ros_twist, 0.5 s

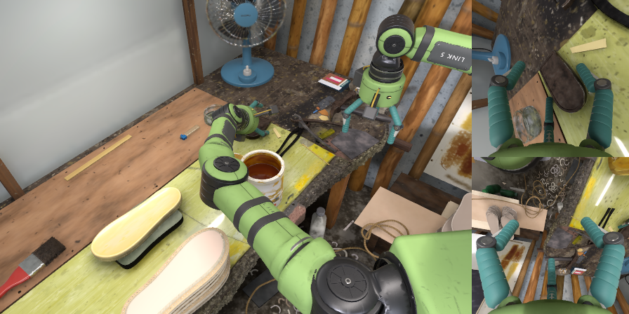R 476 26 201, 0 0 -100, 0 100 0, 102. L 755 258 29, 67 -42 -62, -72 -57 -40, 88. Camera -149 359 754, 72 -2 -70, -7 -100 -5

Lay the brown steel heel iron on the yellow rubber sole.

right_twist: {linear: {x: 0.000, y: 0.000, z: 0.000}, angular: {x: 0.00, y: 0.00, z: 0.00}}
right_gripper: {position: 0.102}
left_twist: {linear: {x: 0.006, y: -0.004, z: -0.002}, angular: {x: 0.00, y: 0.00, z: -0.11}}
left_gripper: {position: 0.088}
